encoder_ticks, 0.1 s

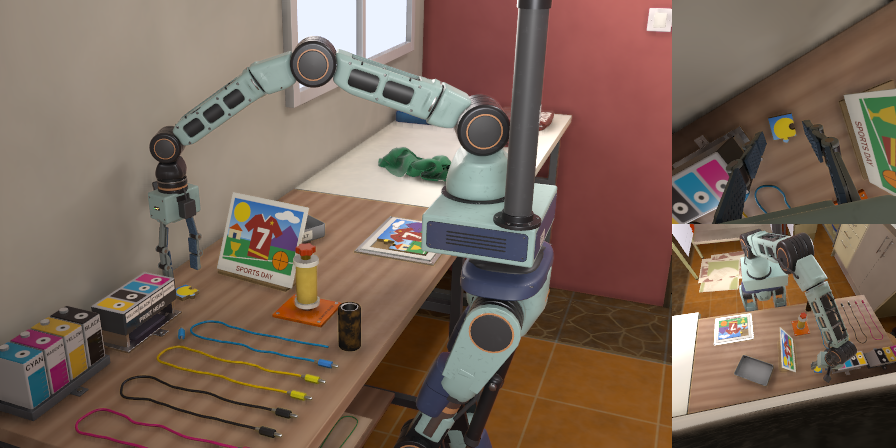R joints -21 63 1 61 -1 56 38, 628 234 68, -1 -1 -100, -27 -96 1, 65. Torso joints 411. Base. Camera -315 1530 795, 37 -85 -37, -92 -40 -1
1809,2769,2059,2741,2033,2689,2476,65,411,0,0,2048

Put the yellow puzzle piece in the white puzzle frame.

1812,2777,2061,2746,2033,2671,2469,65,411,0,0,2048
